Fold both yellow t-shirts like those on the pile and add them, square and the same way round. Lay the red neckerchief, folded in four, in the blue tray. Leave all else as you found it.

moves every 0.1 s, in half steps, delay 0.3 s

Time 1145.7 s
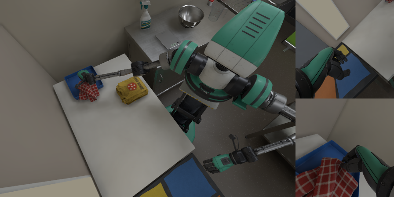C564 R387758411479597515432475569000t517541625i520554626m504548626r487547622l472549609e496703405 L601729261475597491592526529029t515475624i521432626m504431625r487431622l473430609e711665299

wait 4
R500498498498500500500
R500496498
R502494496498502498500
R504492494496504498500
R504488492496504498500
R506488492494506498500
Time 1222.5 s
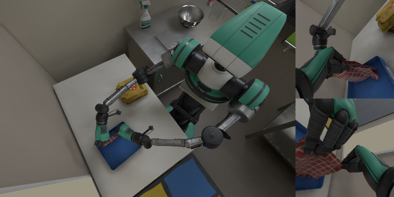C564 R446731287468587464541479411000t508540625i518549625m503553628r487547621l473549609e500700390 L467731307443582502563545437000t514459625i519446627m503449627r487452622l472451609e588676286

R487464518 L487470520498494502500
R487470520 L487476522496496502500
R487480522 L487482522496496502500
R485488525 L485488527498494504500
R483492527 L483492529498492504500
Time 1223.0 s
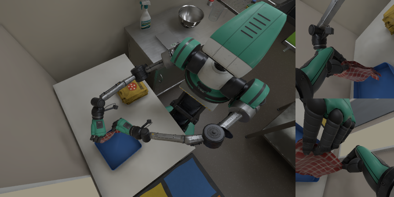C564 R442722292467587464541479411000t508540625i518549625m503553628r487547621l473549609e498697393 L464723312442581497565545438000t514459625i519446627m503449627r487452622l472451609e586670288

R481496531 L481496535496492502500
R479498535 L479496537496492502500
R477498535 L479498537496492502500
R479500533 L479498535498492504500
R481502529 L481500531498492504500
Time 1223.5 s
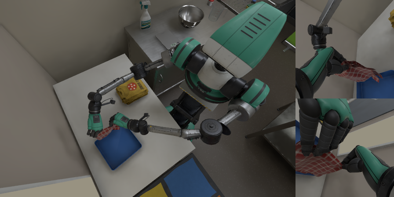C564 R437719299467587464541479412000t508540625i518549625m503553628r487547621l473549609e496696397 L459721319440580492567544441000t514459625i519446627m503449627r487452622l472451609e581667294

R485506523 L485506527498494502500
R487518516 L487518522496496502500
R488530514 L489532520498496502500
R492536508 L490536512498496502500
R496534504 L496536506
